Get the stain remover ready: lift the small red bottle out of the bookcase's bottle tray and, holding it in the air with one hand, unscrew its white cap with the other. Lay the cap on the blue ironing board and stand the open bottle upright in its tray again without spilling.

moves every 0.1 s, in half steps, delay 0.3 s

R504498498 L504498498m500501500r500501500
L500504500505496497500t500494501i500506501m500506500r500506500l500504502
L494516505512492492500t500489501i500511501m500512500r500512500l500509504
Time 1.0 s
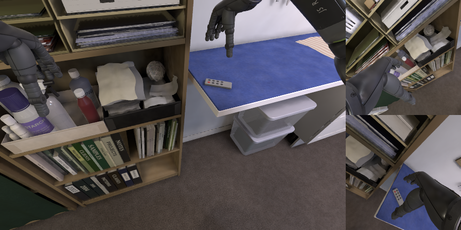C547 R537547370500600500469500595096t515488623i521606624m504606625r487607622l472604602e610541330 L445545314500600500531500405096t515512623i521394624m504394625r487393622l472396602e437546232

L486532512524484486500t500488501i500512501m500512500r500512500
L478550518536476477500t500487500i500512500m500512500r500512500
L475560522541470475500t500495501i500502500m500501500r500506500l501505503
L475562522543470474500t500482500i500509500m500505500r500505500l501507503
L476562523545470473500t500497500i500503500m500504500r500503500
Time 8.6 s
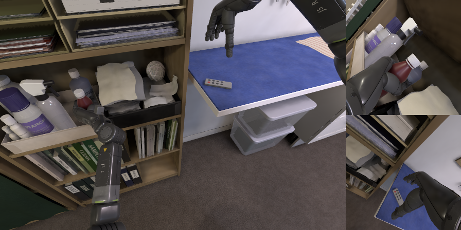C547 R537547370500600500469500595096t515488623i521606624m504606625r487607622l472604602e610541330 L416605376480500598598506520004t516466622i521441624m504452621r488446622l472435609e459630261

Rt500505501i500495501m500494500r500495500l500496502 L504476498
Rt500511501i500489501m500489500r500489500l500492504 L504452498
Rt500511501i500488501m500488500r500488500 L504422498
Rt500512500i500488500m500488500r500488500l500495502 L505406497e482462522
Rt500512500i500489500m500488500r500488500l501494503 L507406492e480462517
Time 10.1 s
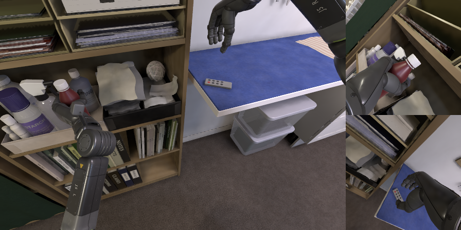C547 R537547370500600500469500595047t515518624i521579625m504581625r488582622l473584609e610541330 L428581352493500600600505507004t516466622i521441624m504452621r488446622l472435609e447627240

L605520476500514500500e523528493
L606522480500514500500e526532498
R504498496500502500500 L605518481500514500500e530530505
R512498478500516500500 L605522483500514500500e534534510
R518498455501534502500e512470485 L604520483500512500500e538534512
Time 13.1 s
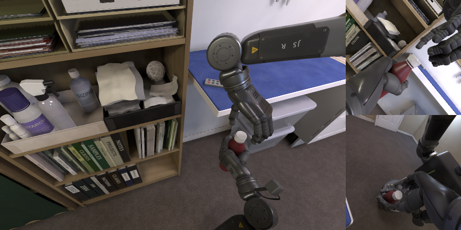C547 R554586323500600500579500439053t515513624i521581626m504581625r488582622l473584609e602521314 L559611332545500589589505455004t515466622i520441623m504452621r488446622l472437608e505658245

hold
L500498500
hold
R499512498t500501500r500496500l500496500e502512513
R498534496t500508500i500496500m500498500e503528528 L497498499499500503500
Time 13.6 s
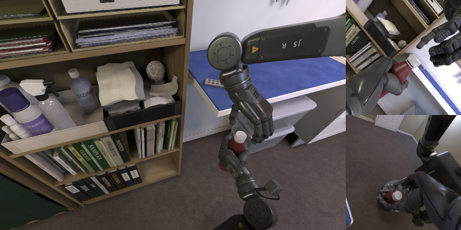C547 R554586323500600500579500439053t515513624i521581626m504581625r488582622l473584609e602521313 L558611332545500589589505455004t515466622i520441623m504452621r488446622l472437608e505658245

R499546498t500502500i500498500r500498500l500498500e501530529 L498500501
R499538498t500504500i500495500m500495500r500495500l500495500
R499520498t500504500i500494500m500495500r500495500l500495500
R500508496m500495500r500495500l500495500
Rt500504500i500494500m500495500r500495500l500495500
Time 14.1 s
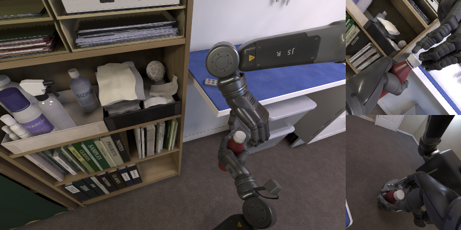C547 R554593323500600500579500439047t515517625i521578626m504579625r488578622l473580609e602526318 L558612332545501589589506455004t515466622i520441623m504452621r488446622l472437608e504658245

Rt500504500i500494500m500495500r500495500l500495500
Rt500504500i500494500m500495500r500495500l500495500
Rt500505500i500494500m500495500r500495500l500495500
Rt500505500i500494500m500495500r500495500l500495500
Rt500505500i500499500m500495500r500495500l500495500
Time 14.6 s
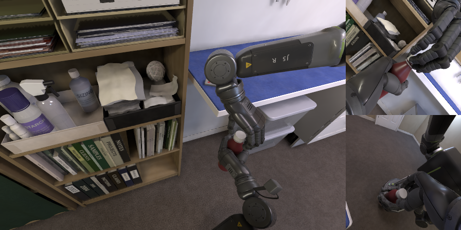C547 R554595323500600500579500439032t515523625i521569626m504571625r488570622l472571609e602526318 L558612332545501589589506455004t515466622i520441623m504452621r488446622l472437608e505658245

Rt500500499i500500499m500495500r500495500l500495500
Rt500507498i500493498m500499499r500494500l500495500
Rt501518495i499487497m500497498r500496500
Rt502525492i499484495m500495497
R499498498500488500500m500494498 L501498497501506502500
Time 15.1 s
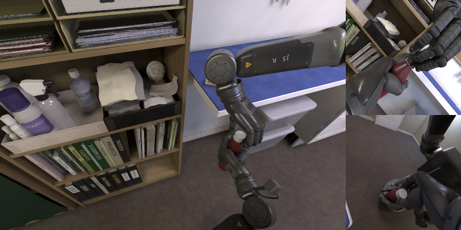C547 R554595323500600500579500439026t515525625i521567626m504565626r488562622l472563609e602526318 L558612332545501589589506455004t515466622i520441623m504452621r488446622l472437608e504658245

R499498498500466500500i499484495 L503498496501516502500
R499496498500438500500t502523492 L504498496500528500500
R499496498500410500500t500526491i500481494m501493498e491494491 L507498492500540500500
R499496498502394499500t496528489i500478492 L508498489498548501500e403474508
R499496498503388501500t492529489i500476492m501494498 L508496489500552500500e393462514
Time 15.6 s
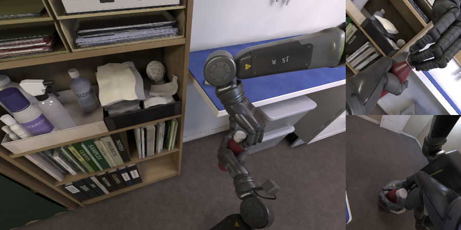C547 R554595323500600500588500453022t519529624i520566626m503565625r488559622l472561609e601527318 L559612332552501586585507448004t515466622i520441623m504452621r488446622l472437608e499657245

R499494498501388502500i499478492m501493497 L508496489500552500500e394452516
R501498497500388500500m501490496 L508498489498550501500e397444518
R503496496500386500500 L505498488498550501500t500482495i501510497l500503500e401436521
R503496496500388500500 L504498489500550500500e407430520
R504498498500388500500 L504500489498552501500e416424525
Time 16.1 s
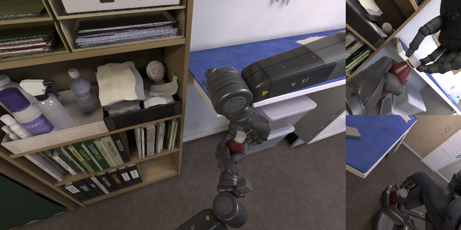C547 R553594323500600500589500545021t516530624i522565626m503567626r488559622l472561609e605524317 L562612329583500556556507418004t514466622i520442623m504452621r488446622l472437608e474648248

R502498499500388500500i499481493m501488495 L501498488498552501500t501480493i500508498e424416527
R504498498500388500500 L500498487500550500500e434414533
R504496498500388500500 L500498487500550500500e446410539
R504498498500388500500 L500498487500550500500t500482495l500503500
R502496499499388503500e614576512 L496496488502550499500
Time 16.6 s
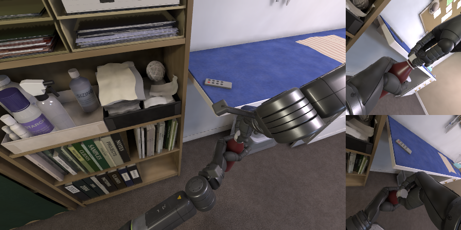C547 R553594323500600500508500600021t514529624i522564626m503567625r488559622l472561609e627529322 L564612324599501514514506401004t515466622i521442623m504452621r488446622l472438608e454629255

R504496500498390501500 L496498488503550501500e487420549
R503496501498396501500 L496498488501546502500e499434547
R503496501499404503500t502529488 L495498487501542502500t499480493l501503499e508448543
R500496500499418503500 L495498489503536501500
R500494500498436501500 L495496491503530501500
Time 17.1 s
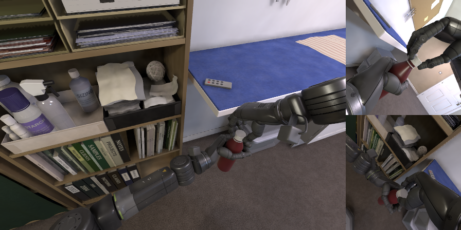C547 R553594322501600500420501560021t514529624i523563626m504567625r488559622l472561609e651547325 L564612320595500470470506405005t516467622i521441624m504452621r488446622l472439609e448608267

R500490500497464499500
R500486500 Lt499482495i499509498
L500496496503500501500
R499496498498502501500
R499498498
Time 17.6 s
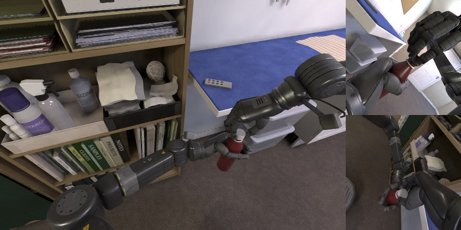C547 R553593323500600501400500508021t514530624i523563626m504567625r488559622l472561609e654555327 L562612318585499448448505415004t515466622i522441624m504452621r488446622l472439608e450602273

L501498497t499480493i500512496
R499492498
R499478498t503529488i497482493m501487494
R505460502500504500500 Lt499481494i499508498
R522446509500512500500
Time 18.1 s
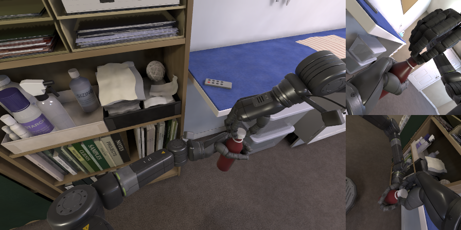C547 R553592322500600500400500508021t514529624i523563626m504567625r488559622l472561609e655555327 L562612317585500447447506415005t515466622i521441624m504452621r488446622l472439608e450602273

R540442531500524500500 L495496498501498502500
R550454571500540500500e534488474 L479492499501492502500t500481494i500510497
R551470609500552500500t505529488m501487495e529494478 L456486502503480501500
R548486626500556500500e519502488 L426480504502466499500
R547498629500556500500e509504495 L403474504500456500500
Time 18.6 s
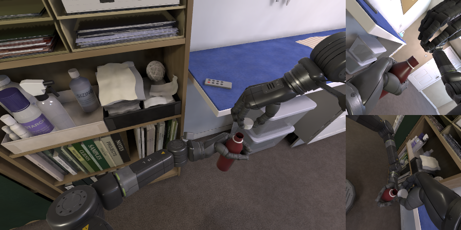C547 R560580330499600500403499525021t514529624i522563626m504567625r488559622l472561609e660552323 L561611317586500449449506414005t514467622i521441623m504452621r488446622l472439608e449602271

R551508627501558497500 L394474504500452500500
R554512629501560497500 L392474503501452502500
R558518628502560499500 L397474505501454502500
R557520621502556499500 L398472507500452500500
R547516597502546499500 L398472507500452500500
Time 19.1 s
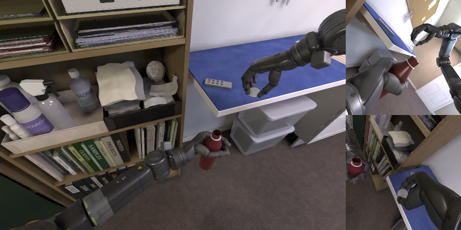C547 R572579361500600499425500566021t516530624i522564626m504567625r488559622l472561609e662553321 L540607320598500481481506402005t515467622i521442623m504452621r488446622l472439608e436600245

R531510565502532499500 L400474506502452499500
R515506530502516499500 L404474506502456499500
L408476508500458500500
Rt501522493i498485495m501489496 L408472513500456500500
Rt501520494i498486496 L404472515500454500500
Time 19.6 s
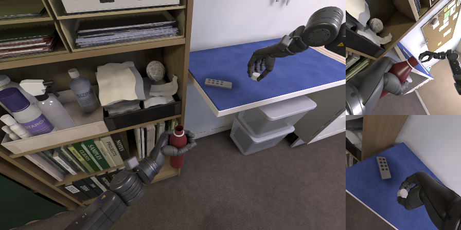C547 R584583386500600499457501590021t516530624i522564626m504567625r488559622l472561609e660554323 L512601324597500524524506403005t515467622i521442623m504452621r488446622l472439608e433602219

Rm501490497 L403474517502454499500
L403474520503452501500e520542481
Re501496497 L403474522502452499500
L404470524502454499500
L405472525502454499500
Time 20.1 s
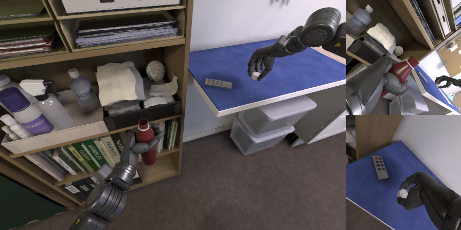C547 R584584386500600500457500590022t515528624i521563626m504566625r488559622l472561609e660554323 L484594330577501564564507423005t515467622i521442623m504452621r488446622l472439608e437610208

L405472525502454499500
L406472527500454500500e512532541
L407472529500454500500t501480494i500508498e508526552
L409472528501456502500e510526560
L405474530500454500500e512526568
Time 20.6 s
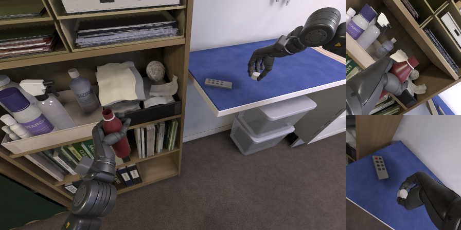C547 R584584386500600500457500590022t515528624i521563626m504566625r488559622l472561609e660554323 L460589336549500587587507451005t515467622i521442623m504452621r488446622l472439608e441620213

L408472531500454500500e513520574
L412472531500456500500e515514578
L434478524500466500500e513510565
L456482515500478500500
L479490508500488500500
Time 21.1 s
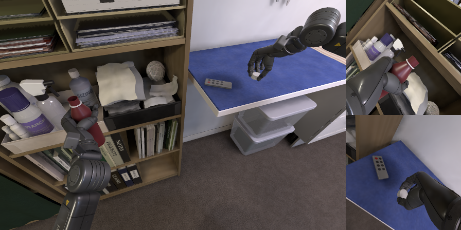C547 R584584386500600500457500590022t515528624i521563626m504566625r488559622l472561609e660553323 L433583345510500599599507490005t515467622i521441623m504452621r488446622l472439608e444625229

hold
hold
hold
hold
hold
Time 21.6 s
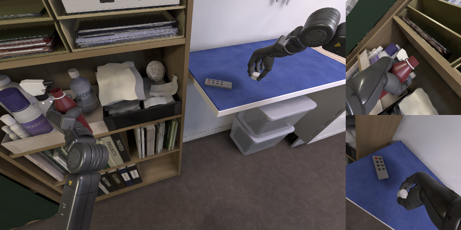C547 R584584386500600500457500590022t515528624i521563626m504566625r488559622l472561609e660553323 L424581348496500600600507504005t515467622i521441623m504452621r488446622l472439608e445626236

hold
L503496496
hold
hold
hold
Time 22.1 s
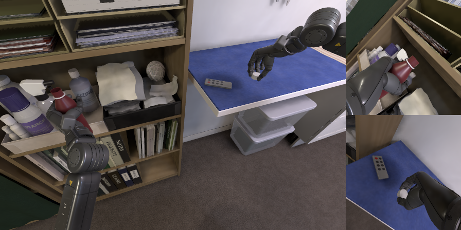C547 R584584386500600500457500590022t515528624i521563626m504566625r488559622l472561609e660553323 L424581348496500600600507504005t515467622i521441623m504452621r488446622l472439608e445626236

R500520500 L498496510498498501500
R499542498 L496496522500494500500
R502550499 L489496541499490498500
R502542499 L485496555500488500500e522500570
R502532499 L483496560500486500500e524496575
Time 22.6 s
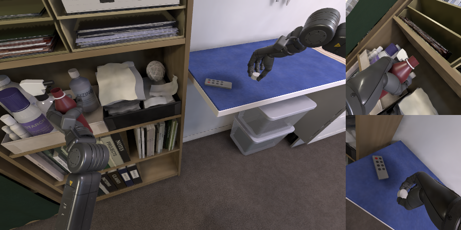C547 R583588386500600500457500590022t515528624i521563626m504566625r488559622l472561609e660555323 L424581350494500600600507506005t515467622i521441623m504452621r488446622l472439608e446626239

R501524497t501517495i499490497m500493497 L484498562500486500500e529494575
R503512496t500506499i500497499m500498499 L487498563500488500500e529490571
Rt500499500i500501500m500501500r500501500l500501500 L486500561500490500500e526486565
Ri500501500m500501500r500502500l500502500 L488504556e523484554
Rt500498500i500502500m500501500r500503500l500503500 L490506547e519486542
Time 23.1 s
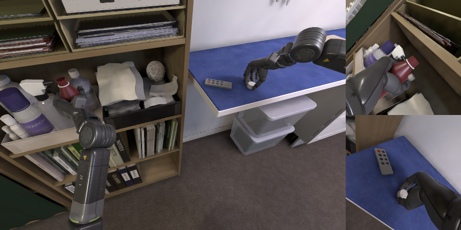C547 R583595386500600501457499590022t515528624i521563626m504566625r488559622l472561609e662558323 L419581364484500599599506516005t515467622i521441623m504452621r488446622l472439608e453625257

R501508497t500497500i500503500m500502500r500503500l500503500 L496524531e515500521
Rt500494500i500508500m501506500r500507500l500507500 L496546515e513514504
R501506497t500488500i500516500m500511500r500516500l500515500 L497562504e513524491
Rt501486500i500518500m500511500 L499564498e513526487
Rt501487500i499515499m500509500l500509500 L501562497e512524487
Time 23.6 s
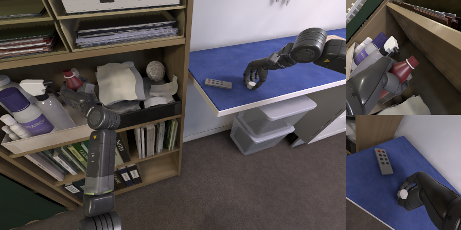C547 R583595386499600500457500590026t515526624i521565625m504569625r488562622l472564609e662558324 L417586376481500598598506519005t515467622i521441623m504452621r488446622l472439608e458625265

R504502498t500491500i499510499m500506500 L501552497e511520490
R504488498i500505500 L500536500e509512495
R504466498t499500501i500500501m500502501 L499524498
R501430497t500512500i500494501m500498500 L501510497
R500406496t501523497i500488500m500494499 L502506495t502480493i499509498l501502500
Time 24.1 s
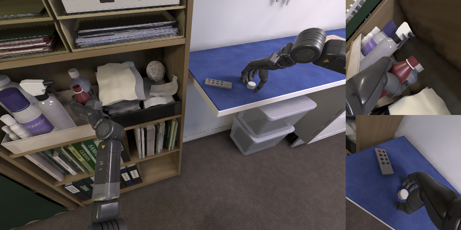C547 R583595386500600500457500590056t515512624i520584624m504581625r488578622l472579609e662558324 L416602377481500598598506519005t515467622i521441623m504452621r488446622l472439608e461631262

R501396497t500502500i500496500m500496500e476454497
R502402499t500499500i500498500
R501422497t499490501 L500500500
R499448498 Lt500482494
R500472500
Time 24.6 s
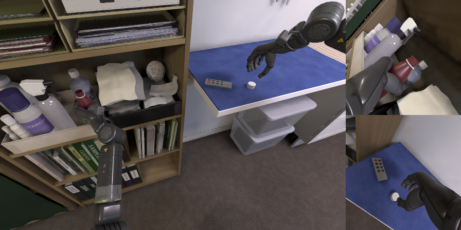C547 R584575386500600500457500590039t515523624i521577625m504578625r488578622l472579609e657549323 L416605377481499598598506519005t516466622i521440624m504452621r488446622l473439608e461632261

hold
R501498497 Li500511496
hold
hold
Li500508498
